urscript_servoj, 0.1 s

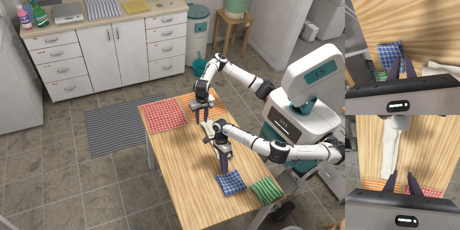R joints 121 56 -103 97 113 -100 -39, 439 -292 947, -5 6 -100, 99 -16 -6, 37. L joints 103 -17 -108 61 100 -104 65, 453 -23 830, 8 48 -87, -14 -86 -49, 18. Torso joints 227. Base. Camera 1053 468 2077, -32 -58 -75, -88 48 1
servoj([2.1081, 0.9691, -1.8014, 1.6931, 1.9707, -1.7461, -0.6792]) # right
rq_move(181) # right
servoj([1.8022, -0.3001, -1.8826, 1.0685, 1.7401, -1.8176, 1.1299]) # left
rq_move(219) # left
set_torso([0.227])
set_base([0.000, 0.000, 0.0000])

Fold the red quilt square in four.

servoj([1.7983, -0.3029, -1.8573, 1.0577, 1.7432, -1.7979, 1.1324]) # left
